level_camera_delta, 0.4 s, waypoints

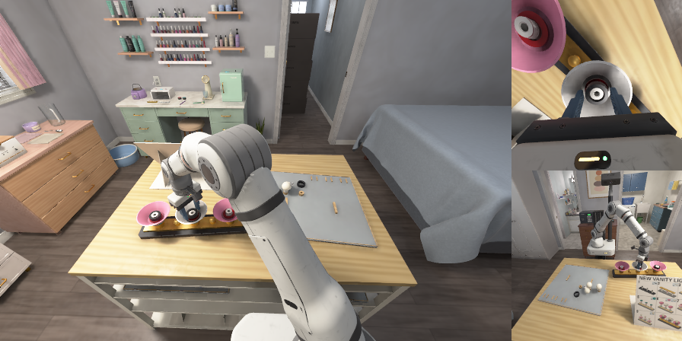R -252 595 476, 1 100 0, -58 1 -82, 49. Base. Camera 1514, 0 63 78, 100 0 0

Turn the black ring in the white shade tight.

R500500500500429500500 B500500500
